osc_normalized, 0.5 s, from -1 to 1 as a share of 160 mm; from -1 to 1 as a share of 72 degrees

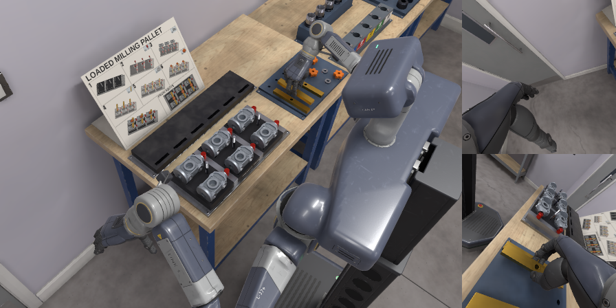R 410 -459 46, 0 0 -100, 17 99 0, 16, tips 15 30 125, 25 61 126, 7 62 126, -10 41 57, -21 41 52. L 403 437 272, -13 7 -99, -93 -35 10, 96, tips 15 12 123, 21 -106 124, 4 -106 125, -13 -107 122, -28 -104 102. Base. Camera -4 662 1215, 31 -50 -81, -83 -56 3

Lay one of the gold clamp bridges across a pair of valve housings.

[0.082, 0.661, 0.273, 0.003, 0.004, 0.012, 0.98, 0.000, 0.000, 0.000, 0.000, 0.000, 0.000, 0.000, 0.000, 0.000, -0.006, 0.005, -0.002, 0.000, 0.000, 0.000, -0.001, 0.003, -0.001, 0.000, 0.000, 0.000, -1.00, 0.000, 0.000, 0.000, 0.000, 0.000, 0.000, 0.000, 0.000, 0.000, 0.000, 0.000, 0.000, 0.000, 0.000, 0.000, 0.000, 0.000, 0.000]
